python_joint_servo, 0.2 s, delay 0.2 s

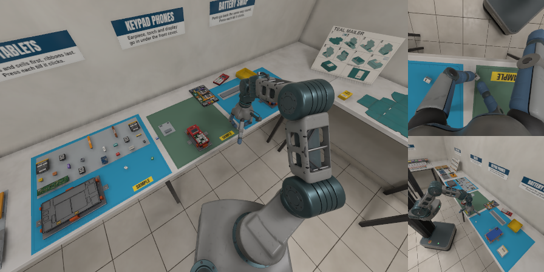R joints 47 -68 38 87 0 55 -68, 589 34 28, 0 0 -100, 2 100 0, 14, tips 0 -17 157, 124 0 138, 0 16 157, -124 0 138. Torso joints 579. Base. Camera 13 171 692, 59 6 -81, 11 -99 0
arm.servo_j([0.822, -1.180, 0.663, 1.521, -0.001, 0.958, -1.196])
arm.gripper.move(0.014)
arm.move_thumb(0.000, -0.017, 0.157)
arm.move_index(0.124, 0.000, 0.138)
arm.move_middle(0.000, 0.016, 0.157)
arm.move_ring(-0.124, 0.000, 0.138)
torso.move(0.579)
base.move(0.000, 0.000, 0.000)

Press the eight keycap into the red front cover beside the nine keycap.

arm.servo_j([0.824, -1.182, 0.669, 1.530, -0.002, 0.942, -1.189])
arm.gripper.move(0.013)
arm.move_thumb(0.000, -0.015, 0.157)
arm.move_middle(0.000, 0.014, 0.157)
arm.move_ring(-0.124, 0.000, 0.139)
